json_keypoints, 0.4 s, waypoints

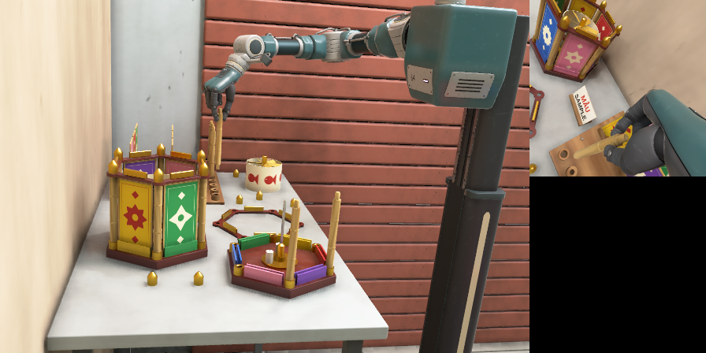R 547 -298 247, 1 -1 -100, 84 55 0, 4, tips 16 33 125, 16 57 125, 7 45 63, -10 42 56, -22 41 51. Base. Camera 666 1198 514, -17 -95 -28, -99 15 7
{"arm": {"points": [546.1, -297.2, 366.6, 537.2, -304.5, 246.5, 556.9, -291.6, 246.6], "thumb": [15.6, 32.7, 124.5], "index": [15.8, 57.5, 125.5], "middle": [6.7, 45.1, 62.8], "ring": [-10.2, 41.9, 56.0], "little": [-21.8, 41.4, 51.2]}, "base": [0.0, 0.0, 0.000]}

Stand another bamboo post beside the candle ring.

{"arm": {"points": [542.7, -143.4, 377.4, 536.3, -150.6, 257.4, 550.4, -136.3, 257.5], "thumb": [18.1, 51.0, 118.4], "index": [19.2, 41.4, 119.2], "middle": [6.7, 45.0, 62.5], "ring": [-10.0, 41.7, 56.5], "little": [-21.4, 41.4, 51.0]}, "base": [-0.1, 0.0, 0.000]}
